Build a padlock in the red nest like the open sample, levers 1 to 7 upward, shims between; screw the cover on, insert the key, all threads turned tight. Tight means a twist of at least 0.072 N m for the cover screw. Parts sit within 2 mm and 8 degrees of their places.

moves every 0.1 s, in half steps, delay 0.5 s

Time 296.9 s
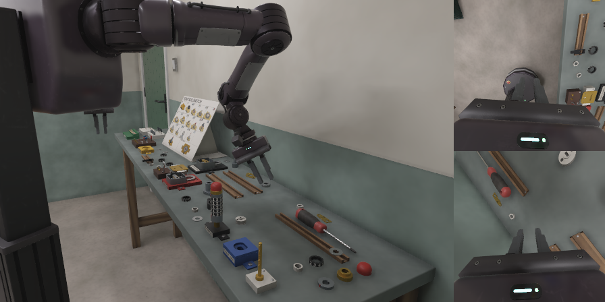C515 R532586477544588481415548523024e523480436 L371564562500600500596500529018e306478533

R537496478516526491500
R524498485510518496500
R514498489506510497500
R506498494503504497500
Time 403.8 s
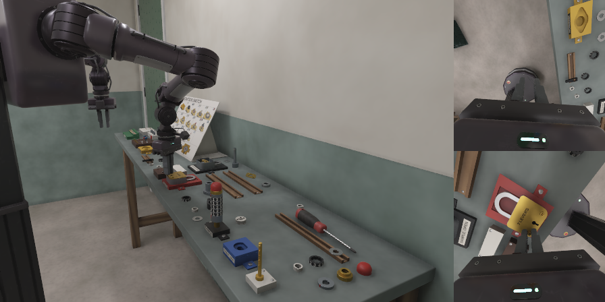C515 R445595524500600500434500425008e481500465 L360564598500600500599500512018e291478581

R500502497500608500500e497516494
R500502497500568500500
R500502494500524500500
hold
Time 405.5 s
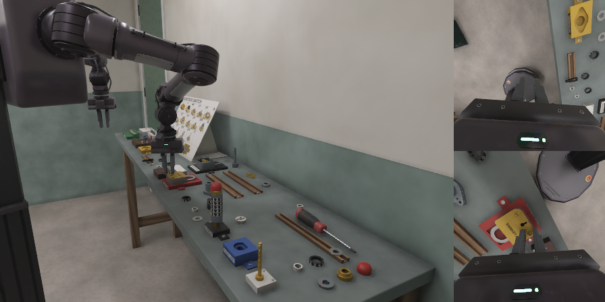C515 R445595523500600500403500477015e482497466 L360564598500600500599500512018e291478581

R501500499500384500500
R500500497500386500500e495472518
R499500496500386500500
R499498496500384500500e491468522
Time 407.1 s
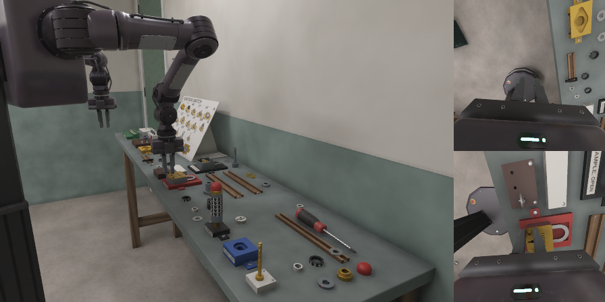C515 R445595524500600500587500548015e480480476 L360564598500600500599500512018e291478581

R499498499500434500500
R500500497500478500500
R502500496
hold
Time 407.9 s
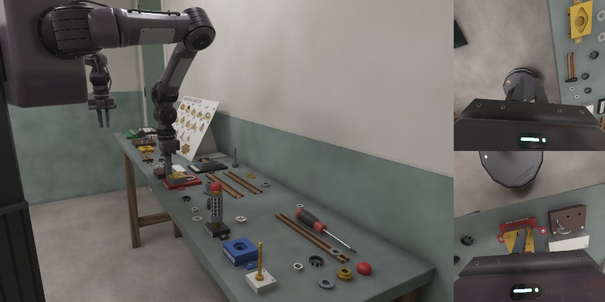C515 R445595524500600500467500594008e478474480 L360564598500600500599500512018e291477581

R500498497500600500500
R500498497501614501500
R500498497501616501500
R500498497500616500500
R500498497500616500500e503530489
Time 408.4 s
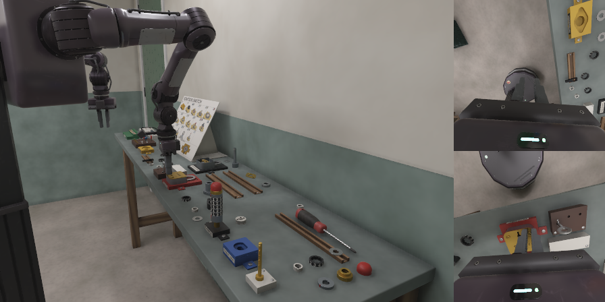C515 R445595524500600500467500594008e478474480 L360564598500600500599500512018e291477581

R499498499500618500500
R500498497500618500500
R500498497500616500500
R500498497501616501500
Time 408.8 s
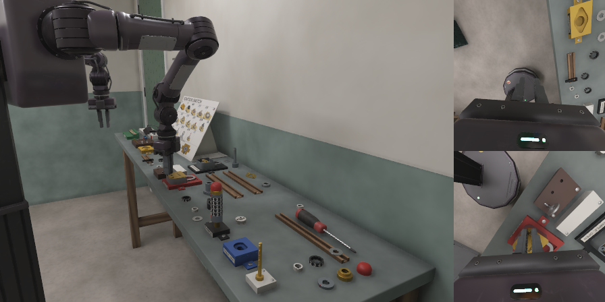C515 R445595524500600500556500583008e481483474 L360564598500600500599500512018e291477581

R500498497503616500500e499524490
R500498497500616500500
R500498497500616500500
R500498497500616500500
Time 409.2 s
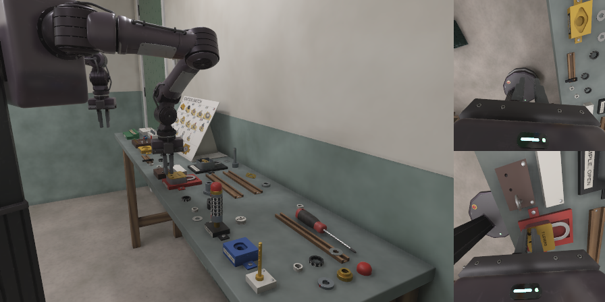C515 R445595524500600500600500508008e482490470 L360564598500600500599500512018e291477581

R500498497500618500500
R500498497500618500500e496522493
R500498497501616501500e499502501
R499498499501616501500
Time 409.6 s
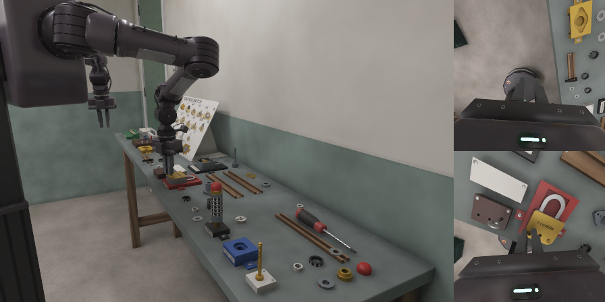C515 R445595524500600500577500436008e482494468 L360564598500600500599500512018e291477581

R499498499500616500500e500496506
R500498497500616500500
R500498497500616500500e500498503
R500498497500618500500e500496503
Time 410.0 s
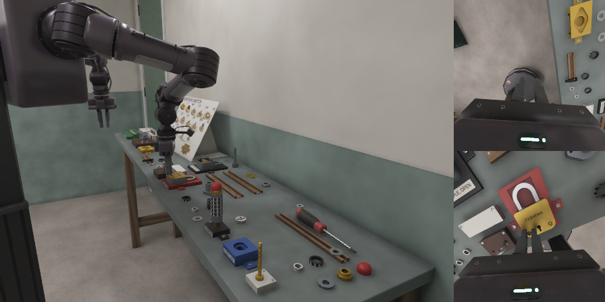C515 R445595524500600500497500400008e481500465 L360564598500600500599500512018e291477581

R500498497501618501500e500494503
R500498497501618501510e500500500
R500498497500616500507
R500498497500608500500
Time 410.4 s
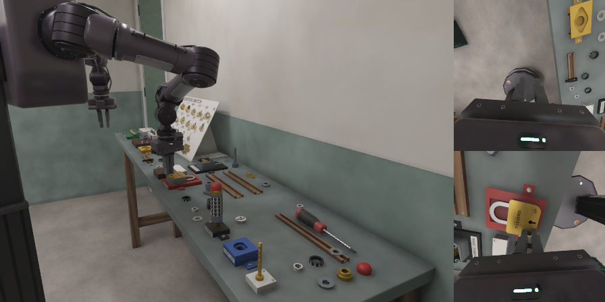C515 R445595524500600500421500439008e481500465 L360564598500600500599500512018e291477581

R500498497500568500500
hold
hold
hold
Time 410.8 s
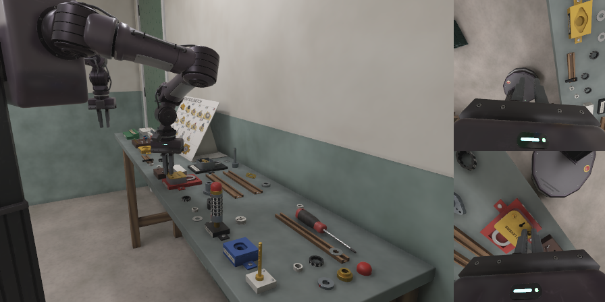C515 R445595524500600500406500535008e481501465 L360564598500600500599500512018e291477581

hold
hold
R500498497501452499500e503486506
R500498497501402499500
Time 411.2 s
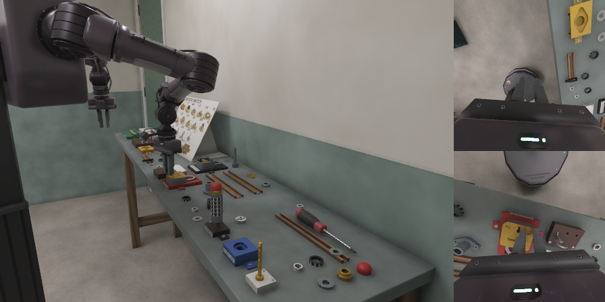C515 R445595524500600500428500569015e481503464 L360564598500600500599500512018e291477581

R500498497500384500500e504472513
R500500497500384500500
R500500500500384500500
R499498499500382500500e500474517
R500498497500382500500
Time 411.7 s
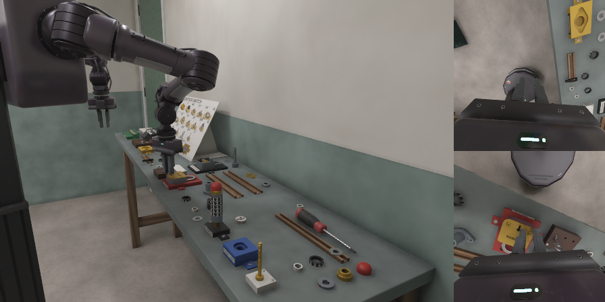C515 R445594524501600500412500548015e481502464 L360564598500600500599500512018e291477581

R500498497500384500500
R500498497500384500500e498470518
R500498497501384499500
R499498499501384499500
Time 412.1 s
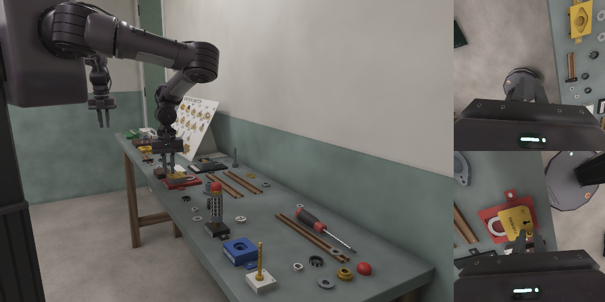C515 R445595524500600500412500452015e482495467 L360564598500600500599500512018e291477581

R499500499500384500500e492466524
R500500497500384500500
R500498497500384500500
R500498497500382500500
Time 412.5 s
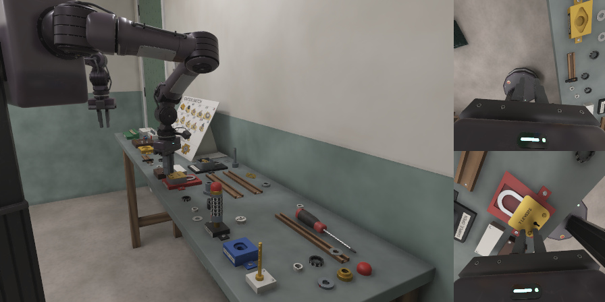C515 R445595524500600500472500404015e482490470 L360564598500600500599500512018e291477581

R500498497501382499500e496488510 Le504500504
R500498497501384499500e500504500 Le504500504
R499500496500384500500
R500500497500384500500e498500504 Le504500504
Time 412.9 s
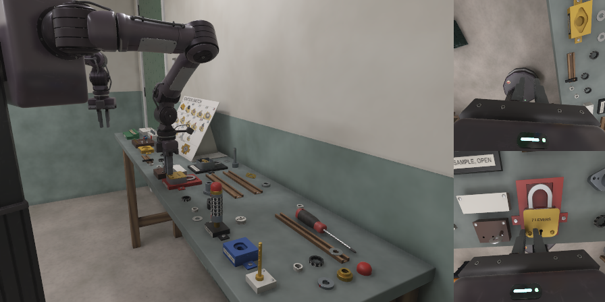C515 R445595524500600500557500418015e481483474 L360564598500600500599500512018e291477581

R500498497500384500500e500508497 Le506502503
R502498496500384500500e500500503
R500498497501382499500e499500501 Le506504503
R500498497500382500500e500506500 Le507500504
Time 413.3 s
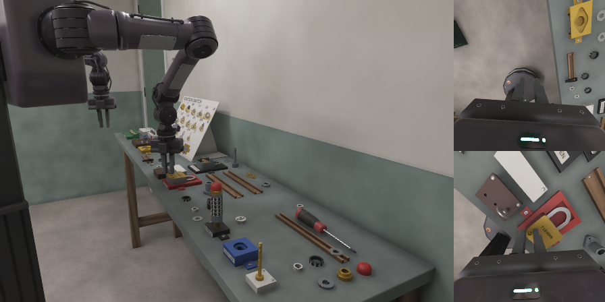C515 R445595524500600500600500493015e480480476 L360564598500600500599500512018e291477581

R500500497500384500500e499502501 Le507498504
R500500497500384500500
R500500497500392500485
R499498499500434500500
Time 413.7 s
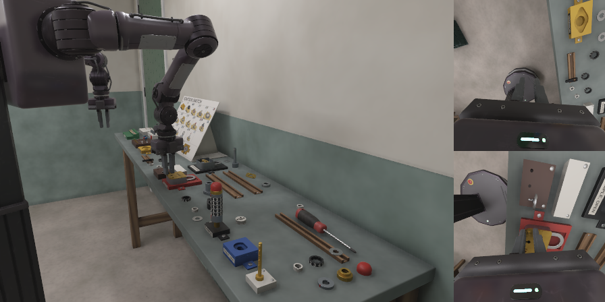C515 R445594524500600500568500573015e480479476 L360564598500600500599500512018e291478581

R499498499500476500500
hold
hold
hold
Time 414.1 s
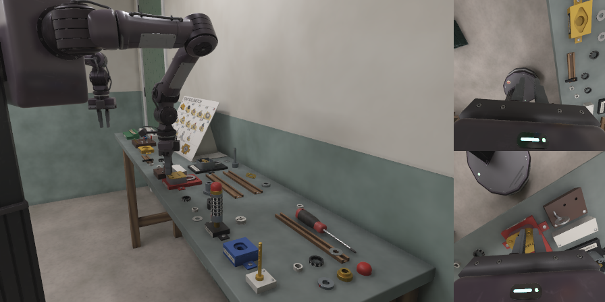C515 R445595524500600500477500597015e479477478 L360564598500600500599500512018e291478581

hold
hold
R500498500501550499500
R500498500501600499500
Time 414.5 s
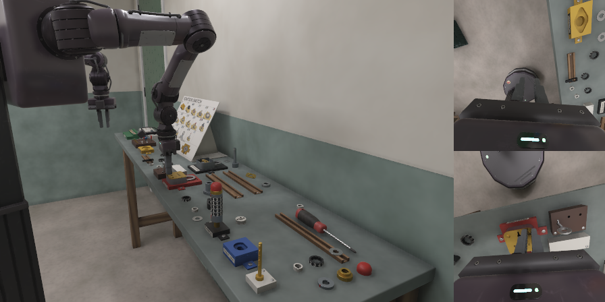C515 R445595524500600500467500594008e478476479 L360564598500600500599500512018e291478581

R500498500503616500500
R501498499501618501500
R501498499501618501500
R500498497503618500500
R500498497501616499500
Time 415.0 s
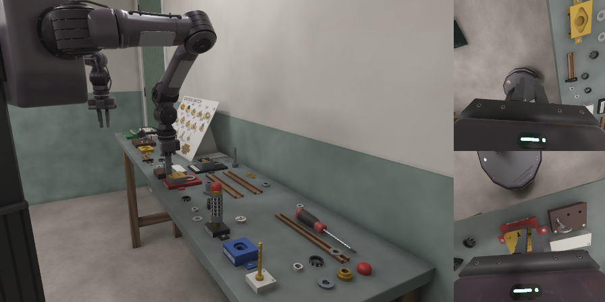C515 R445595524500600500481500598008e479477478 L360564598500600500599500512018e291478581

R500498497500616500500
R500498497501616501500e500524489
R500498497501616501500
R500498497500616500500
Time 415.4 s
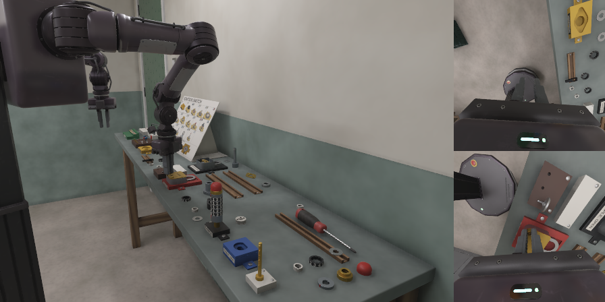C515 R445595524500600500565500576008e481485473 L360564598500600500599500512018e291478581

R499498499500618500500
R499498499501618501500
R499498499501616501500
R499498499500616500500e497518494
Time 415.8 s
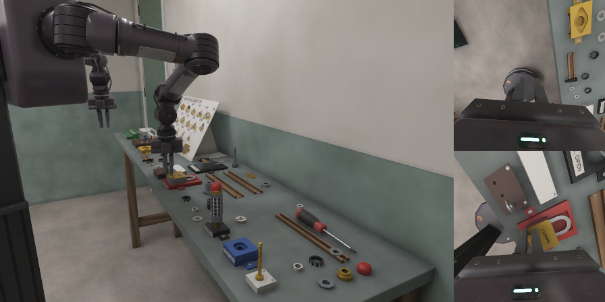C515 R445595524500600500599500486008e482493468 L360564598500600500599500512018e291478581

R499498499500616500500e500498503
R499498499501616501500
R499498499501616501500e500498503
R499498499500616500500
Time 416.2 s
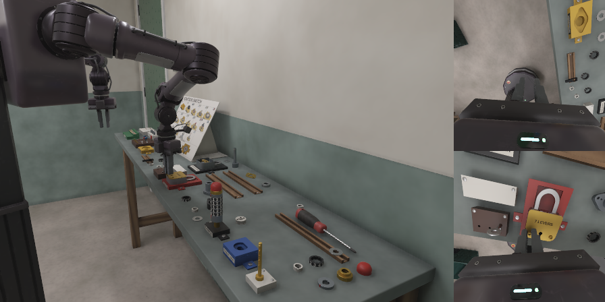C515 R445595524500600500551500414008e481499465 L360564598500600500599500512018e291478581

R499498499500618500500e500494506
R499498499501618501500
R499498499501616501500e500496503
R500498500501616501500e500498503
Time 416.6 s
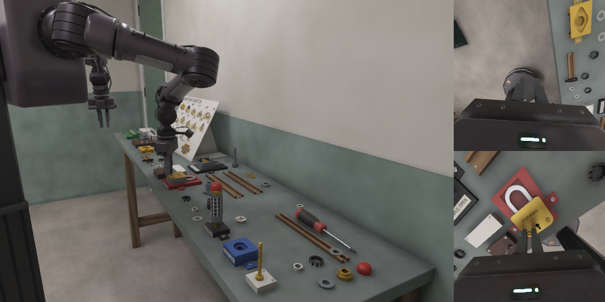C515 R445595524500600500465500406008e481500465 L360564598500600500599500512018e291478581

R500498500500618500510e499506499
R500498500500618500507e499502501
R500498500503608500500
R500498500503566500500
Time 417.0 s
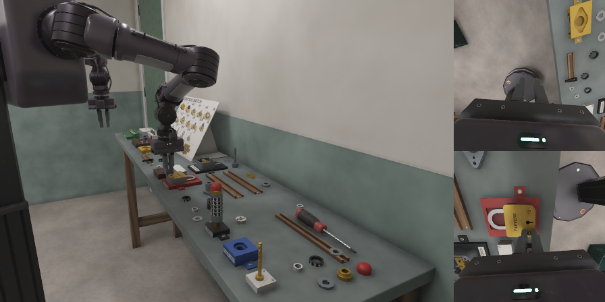C515 R445595524500600500409500459008e481500465 L360564598500600500599500512018e291478581

R500498497500524500500
hold
hold
R500500494
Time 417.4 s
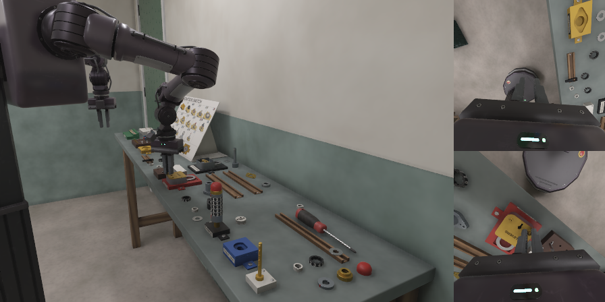C515 R445595524500600500411500545008e481500465 L360564598500600500599500512018e291478581

hold
hold
hold
R500498497500450500500e501484510
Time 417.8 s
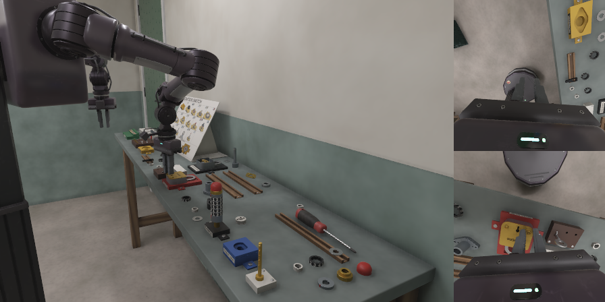C515 R445594524500600500428500570015e481502465 L360564598500600500599500512018e291478581

R500498497500400500500
R499498499500384500500
R497500497500384500500e502474514
R499498496500384500500
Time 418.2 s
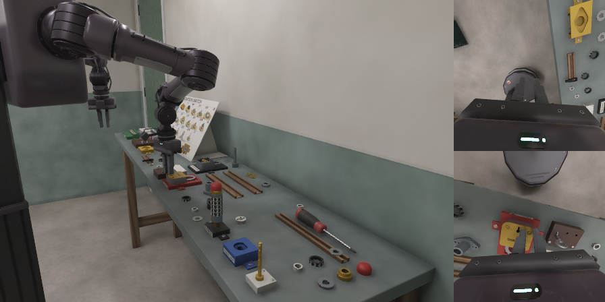C515 R445595524500600500428500569015e481502464 L360564598500600500599500512018e291478581

R499498496500384500500
R500498497501384499500e501472513
R502498496501384499500
R502498496500382500500e497466520
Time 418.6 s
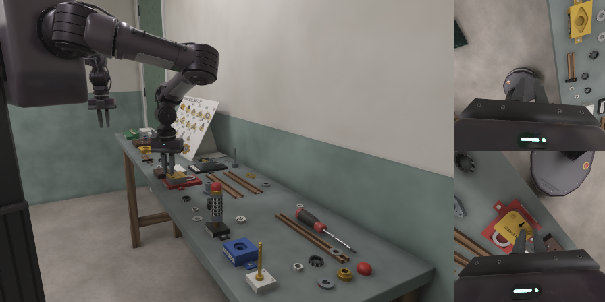C515 R444595524500600500400500495015e482496467 L360564598500600500599500512018e291478581

R500500497500382500500
R500498497500384500500
R500498497500384500500
R500498497500384500500e489468524
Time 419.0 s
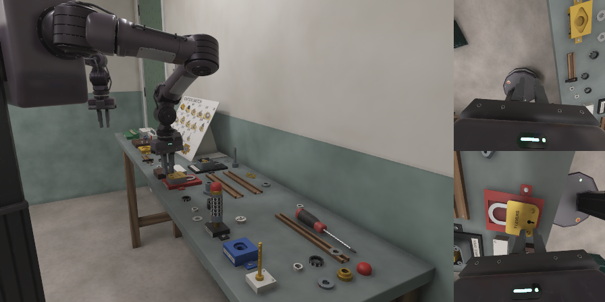C515 R444594523500600501441501419015e482490470 L360564598500600500599500512018e291478581

R500500497501384499500
R500500497501384499500e496486510 Le507500504
R501498499500384500500e501506499 Le507500504
R503498497500384500500e501500501
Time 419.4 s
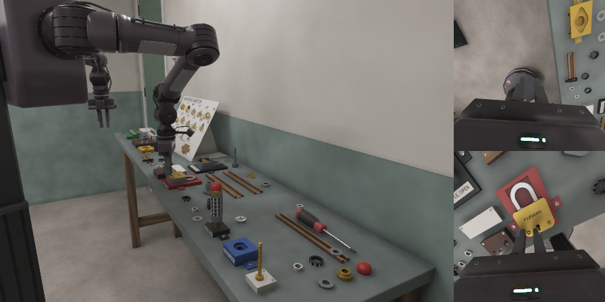C515 R445594523500600500527500404015e481484473 L360564598500600500599500512018e291478581

R501500499500382500500e499500501 Le506504503
R499498499500382500500e500508500 Le506500503
R500498497500384500500
R500500497501384499500e499500501 Le507500504
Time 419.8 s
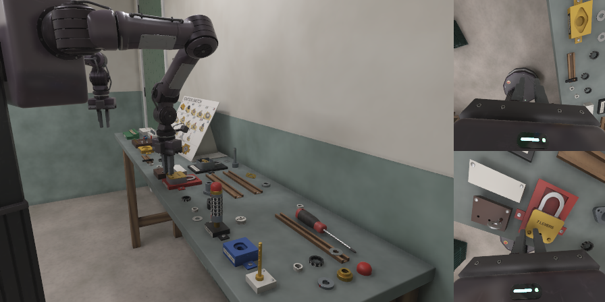C515 R445595523500600500592500460015e480480476 L360564598500600500599500512018e291478581

R500500497501384499500e500500503
R500500497500384500500e497500503 Le507502504
R500498497500382500500
R500498497500382500500
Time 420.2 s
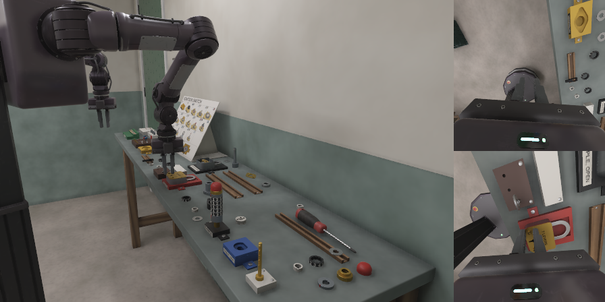C515 R445595523500600500593500537015e480480476 L360564598500600500599500512018e291478581

R499498499500392500485
R499498499500434500500
R499498496500478500500
hold
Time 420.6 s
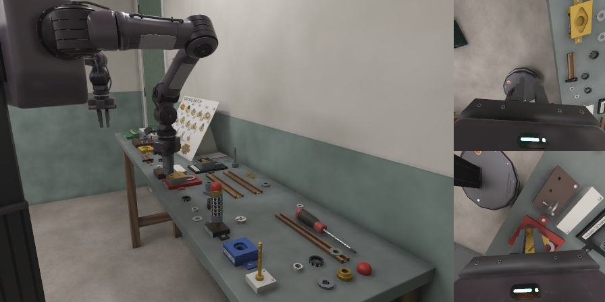C515 R445595523500600500519500598015e480478477 L360564598500600500599500512018e291479581

R500500497500500500500
hold
hold
hold
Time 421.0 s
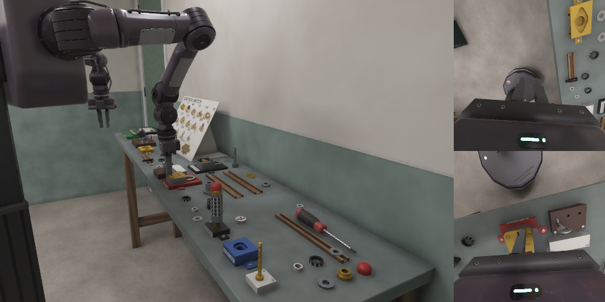C515 R445594524500600500467500595008e478474480 L360564598500600500599500512018e291479581

R500500497500550500500
R500500497500600500500
R500500497500616500500
R500500497501616501500
R502500496501616501500
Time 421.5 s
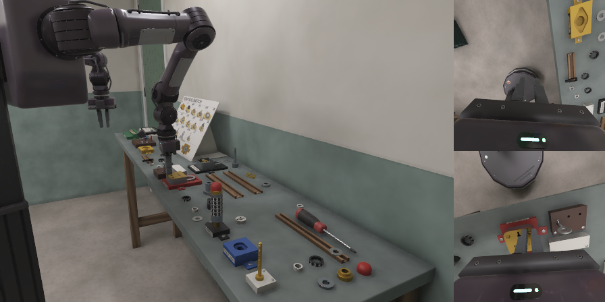C515 R445594524500600500467500594008e478474480 L360564598500600500599500512018e291479581

R502500496500616500500
R502500496500616500500
R502500496500616500500
R500500497500616500500e502528487
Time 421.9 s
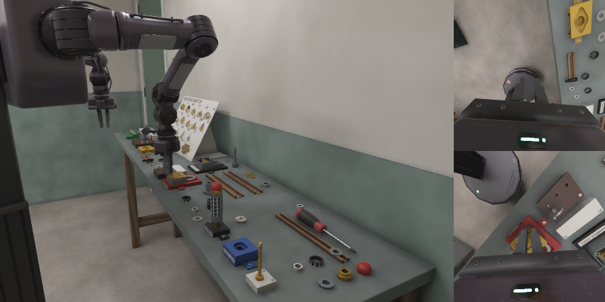C515 R445595524500600500547500588008e480481475 L360564598500600500599500512018e291479581

R500500497500618500500
R500500497500618500500
R500500497501616501500e500522489
R500500497501616501500
